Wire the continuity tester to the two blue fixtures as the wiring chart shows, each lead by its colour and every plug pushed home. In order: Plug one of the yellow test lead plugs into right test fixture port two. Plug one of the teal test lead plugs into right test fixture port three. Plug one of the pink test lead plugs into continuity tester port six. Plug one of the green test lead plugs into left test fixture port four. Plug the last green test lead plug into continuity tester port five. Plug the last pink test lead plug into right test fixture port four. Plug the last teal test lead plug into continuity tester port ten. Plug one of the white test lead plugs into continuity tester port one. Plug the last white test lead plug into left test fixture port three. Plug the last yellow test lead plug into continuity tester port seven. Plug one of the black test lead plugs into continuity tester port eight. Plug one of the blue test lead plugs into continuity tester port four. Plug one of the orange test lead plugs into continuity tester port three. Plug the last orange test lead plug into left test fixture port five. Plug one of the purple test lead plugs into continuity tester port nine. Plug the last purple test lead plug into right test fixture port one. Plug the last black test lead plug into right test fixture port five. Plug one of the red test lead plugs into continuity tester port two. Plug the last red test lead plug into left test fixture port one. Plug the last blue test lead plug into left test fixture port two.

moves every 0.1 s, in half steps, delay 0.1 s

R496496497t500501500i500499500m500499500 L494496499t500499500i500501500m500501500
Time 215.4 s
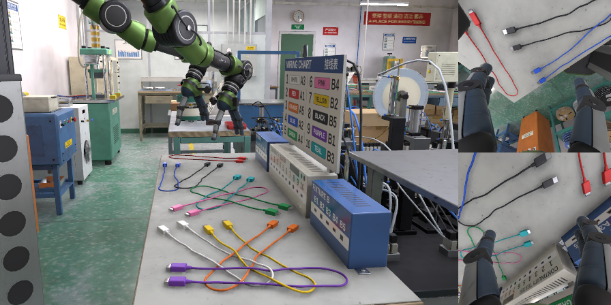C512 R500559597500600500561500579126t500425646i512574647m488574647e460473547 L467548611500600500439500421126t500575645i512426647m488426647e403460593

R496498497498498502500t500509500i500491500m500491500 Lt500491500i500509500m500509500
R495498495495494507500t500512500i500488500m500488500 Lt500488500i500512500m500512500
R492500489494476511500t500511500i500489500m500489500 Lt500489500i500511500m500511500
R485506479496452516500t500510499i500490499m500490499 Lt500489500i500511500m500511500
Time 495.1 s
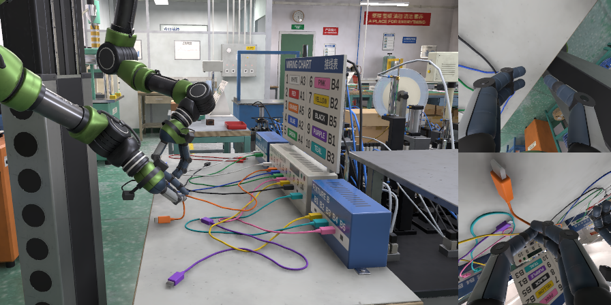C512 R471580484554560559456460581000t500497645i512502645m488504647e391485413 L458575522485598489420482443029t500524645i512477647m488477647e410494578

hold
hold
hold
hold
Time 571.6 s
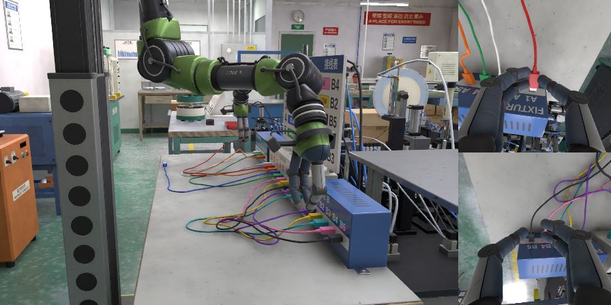C512 R538562428499600509476491597019t500481645i512518647m488517647e464497489 L515573643506600494488507599010t500513644i512485646m488486646e430500613

L494524497
hold
hold
hold
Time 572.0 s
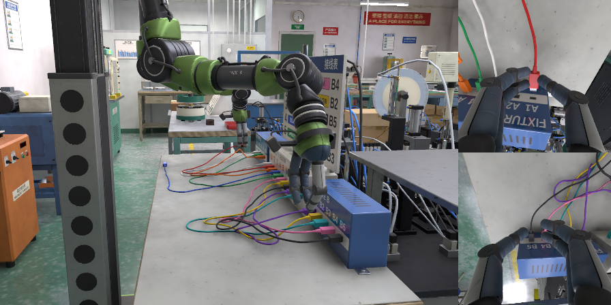C512 R538562428499600509476491597019t500481645i512518647m488517647e464497490 L514577642507600493490508599010t500513644i512485646m488486646e429500613

hold
L504504502500502500500
L514510504
L522514505500504500500
L528516505500504500500
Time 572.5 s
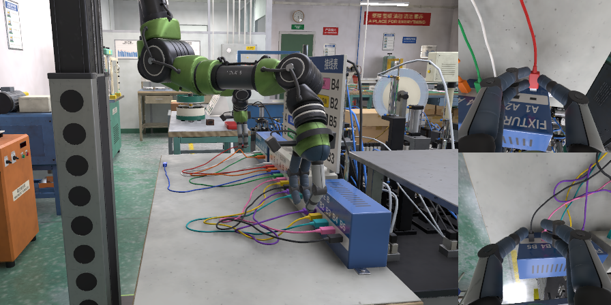C512 R538562428499600509476491597019t500481645i512518647m488517647e464497490 L515578642507600493490508599010t500513644i512485646m488486646e430500613

L528516505500504500500t500475487i500524489m500524489
L528512505
L524506505500502498500
L520504504
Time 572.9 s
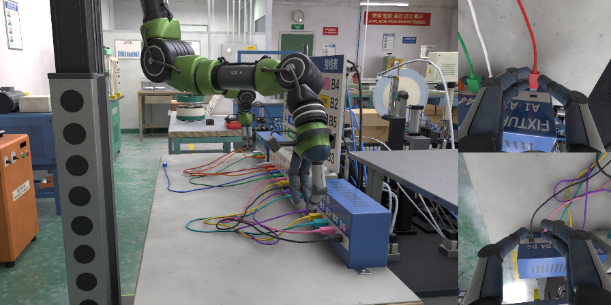C512 R538562428499600509476491597019t500481645i512518647m488517647e464497490 L520581643506600493492508599010t500513644i512485646m488486646e435500614

L520500504
L518500504
L518498504
L518498504
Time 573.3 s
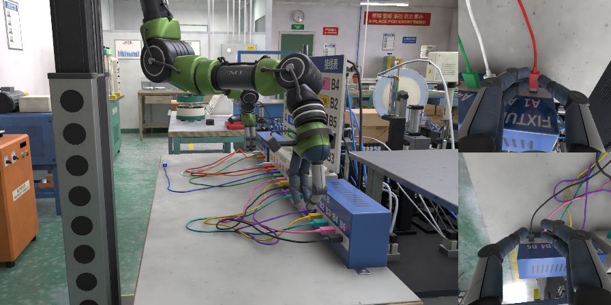C512 R538562428499600509476491597019t500481645i512518647m488517647e464497490 L523581644507600493493508599010t500513644i512485646m488486646e439500615

L518498502
L518498502
L518498502
L518498504
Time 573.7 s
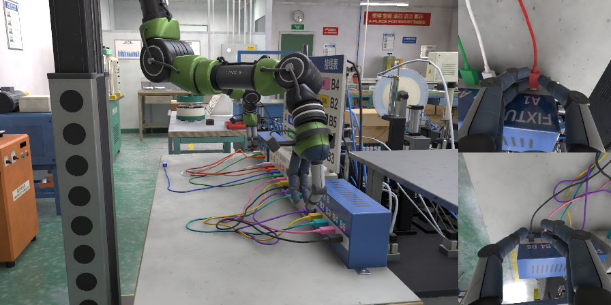C512 R538562428499600509476491597019t500481645i512518647m488517647e464497490 L525581644506600493493508599010t500513644i512485646m488486646e441499615

L520498504
L522498505
L522498503500500498500
L520498502t500474485i500523489m500523489
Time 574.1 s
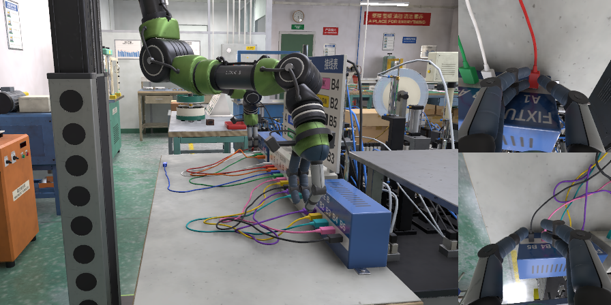C512 R538562428499600509476491597019t500481645i512518647m488517647e464497489 L526581644506600493493508599010t500513644i512485646m488486646e442499615

L518498504
L520498504
hold
hold
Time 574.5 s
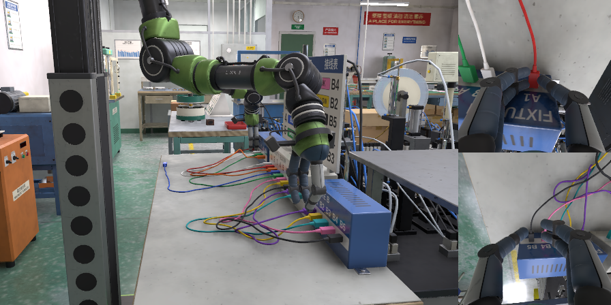C512 R538562428499600509476491597019t500481645i512518647m488517647e464497489 L526581644505600493493508599010t500513644i512485646m488486646e443499616

hold
L510498501t500486494i500512496m500512496
L502498500t500501500i500501500m500501500
L500498500t500501500i500499500m500499500
Lt500502500i500498500m500498500
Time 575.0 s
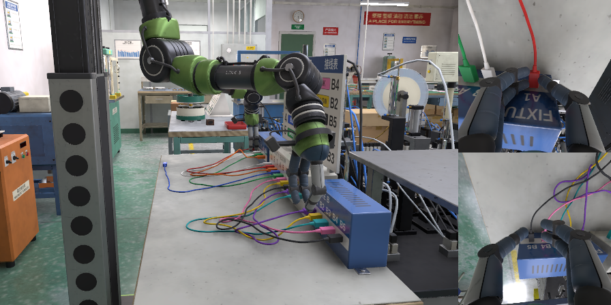C512 R538562428499600509476491597019t500481645i512518647m488517647e464497489 L526581644506600493493508599014t500515644i512483647m488485647e443499615

L500494502
L500486502
L498474500
L498464500
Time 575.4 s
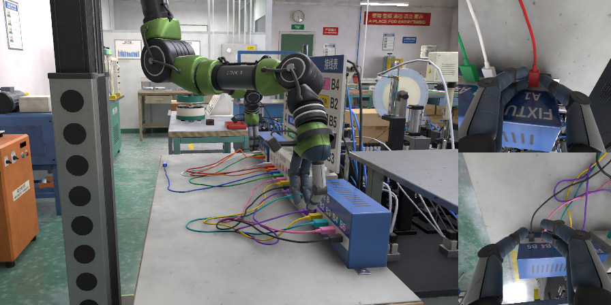C512 R538562428499600509476491597019t500481645i512518647m488517647e464497490 L526579644506600493493507599016t500516644i512482647m488483647e442500615

L494456499t500499500
L488452499
L468452494500494500500m500500499
L445454489500484500500t500501500m500499500
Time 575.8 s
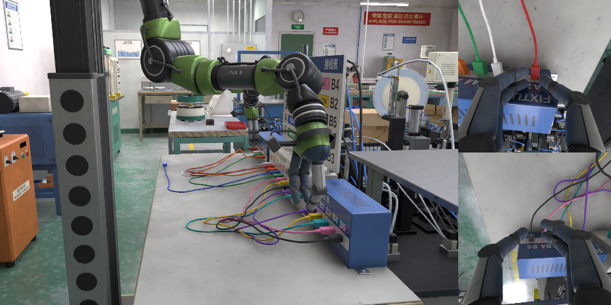C512 R538562428499600509476491597019t500481645i512518647m488517647e464497489 L525572644507600493492507599015t500515644i512482647m488483646e438500615

L412458479500460500500t500502501
L381464467498440500500t500503501
L354482458496426502500t500503501
L337500452493420505500
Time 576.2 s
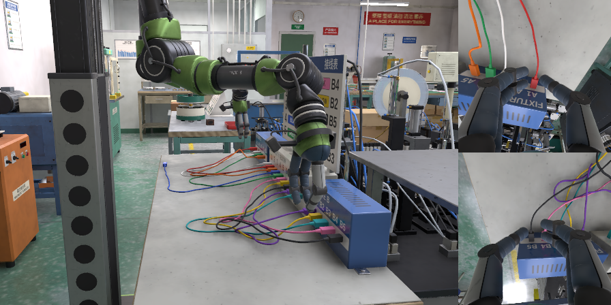C512 R538562428499600509476491597019t500481645i512518647m488517647e464497490 L511567640509599494471508595018t500517645i512482647m488482647e429500613

L327520449493418507500
L325534449495416509500
L323542446495414511500
L325544447494412513500
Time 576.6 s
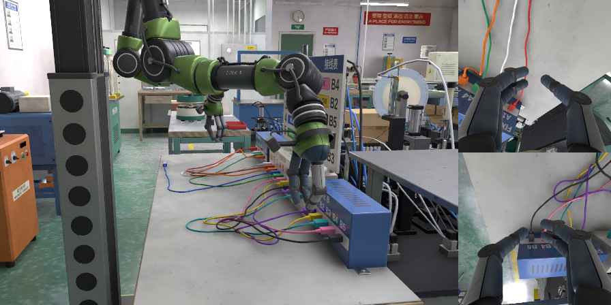C512 R538562428499600509476491597019t500481645i512518647m488517647e464497489 L485570632508600495432509573019t500519645i512482647m488482647e410498610

L323540444494410513500
L327532445497408512500
L341524448501406510500
L365520453503410510500
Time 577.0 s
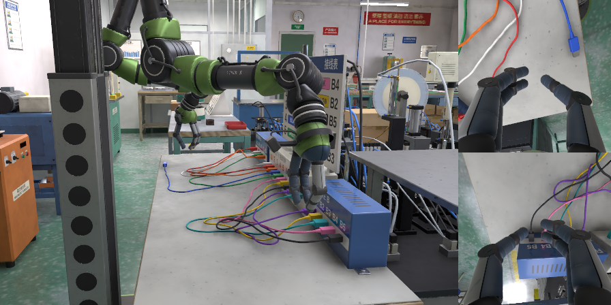C512 R538562428499600509476491597019t500481645i512518647m488517647e464497489 L457576623505600496405506531019t500519645i512482647m488482647e393492607

L396524463507426509500
L425530473507446509500
L456526485505468507500
L479516493
